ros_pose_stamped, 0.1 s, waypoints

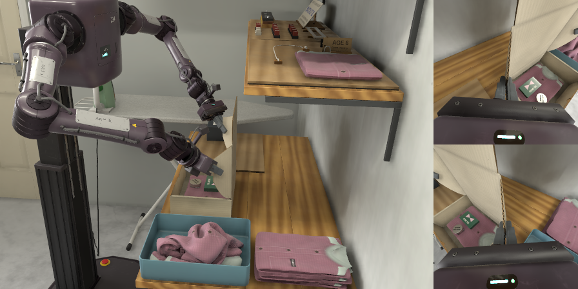R 548 -153 206, 51 60 -61, 77 -64 2, 2. L 501 197 204, 66 -44 -61, -57 -82 -2, 2. Base. Camera 776 -1262 798, -19 89 -41, 98 22 2
right_pose: {position: {x: 0.5476, y: -0.1535, z: 0.2057}, orientation: {x: -0.811, y: -0.385, z: -0.401, w: 0.180}}
right_gripper: {position: 0.0024}
left_pose: {position: {x: 0.5007, y: 0.1969, z: 0.2042}, orientation: {x: 0.856, y: -0.269, z: 0.423, w: 0.124}}
left_gripper: {position: 0.0023}
base: {forward: 0.0000, left: 0.0000, turn_left: 0.000}

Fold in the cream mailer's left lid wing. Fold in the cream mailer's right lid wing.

right_pose: {position: {x: 0.5290, y: -0.1324, z: 0.2030}, orientation: {x: -0.867, y: -0.197, z: -0.447, w: 0.096}}
right_gripper: {position: 0.0000}
left_pose: {position: {x: 0.4893, y: 0.1716, z: 0.2027}, orientation: {x: 0.887, y: -0.078, z: 0.455, w: 0.030}}
left_gripper: {position: 0.0000}
base: {forward: -0.0004, left: -0.0006, turn_left: 0.000}
